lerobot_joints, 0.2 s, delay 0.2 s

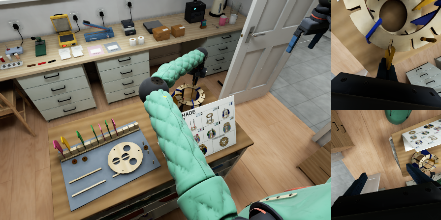R joints 144 63 -121 113 -63 98 -135, 630 -393 536, 0 0 -100, 0 100 0, 110. L joints 92 7 -105 61 99 -78 14, 946 -94 137, -1 1 -100, 63 78 0, 3. Torso joints 751. Base. Camera 107 410 970, 61 -22 -76, -31 -95 3
{"right_j1.pos": 144.4, "right_j2.pos": 63.3, "right_j3.pos": -121.5, "right_j4.pos": 112.8, "right_j5.pos": -62.8, "right_j6.pos": 98.3, "right_j7.pos": -135.0, "right_grip.pos": 100, "left_j1.pos": 91.7, "left_j2.pos": 7.3, "left_j3.pos": -105.3, "left_j4.pos": 61.3, "left_j5.pos": 98.6, "left_j6.pos": -77.8, "left_j7.pos": 14.1, "left_grip.pos": 3, "t1.pos": 751.4, "forward.pos": 0.0, "left.pos": 0.0, "turn_left.pos": 0.0}

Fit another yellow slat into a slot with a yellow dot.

{"right_j1.pos": 144.4, "right_j2.pos": 63.3, "right_j3.pos": -121.5, "right_j4.pos": 112.8, "right_j5.pos": -62.8, "right_j6.pos": 98.3, "right_j7.pos": -135.0, "right_grip.pos": 100, "left_j1.pos": 91.7, "left_j2.pos": 7.7, "left_j3.pos": -105.3, "left_j4.pos": 62.1, "left_j5.pos": 98.5, "left_j6.pos": -77.7, "left_j7.pos": 14.6, "left_grip.pos": 0, "t1.pos": 751.5, "forward.pos": 0.0, "left.pos": 0.0, "turn_left.pos": 0.0}
